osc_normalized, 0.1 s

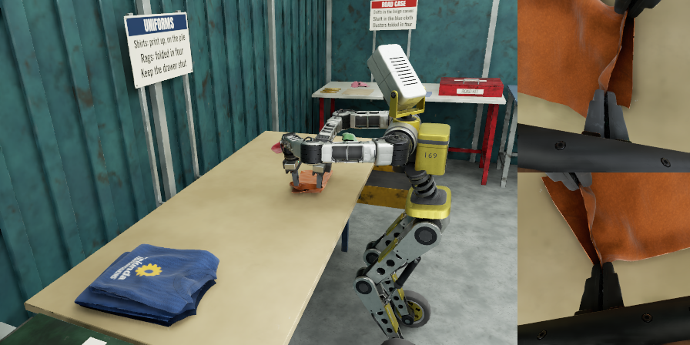R 376 76 871, 10 -10 -99, 5 -99 11, 2. L 480 83 871, -9 -10 -99, -7 99 -10, 2. Base. Camera -102 1711 1620, 40 -84 -37, -91 -41 -5

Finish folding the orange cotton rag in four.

[0.000, 0.010, -0.014, 0.000, 0.000, 0.000, 0.92, 0.000, 0.009, -0.014, 0.000, 0.000, 0.000, 0.92, 0.000, 0.000, 0.000]
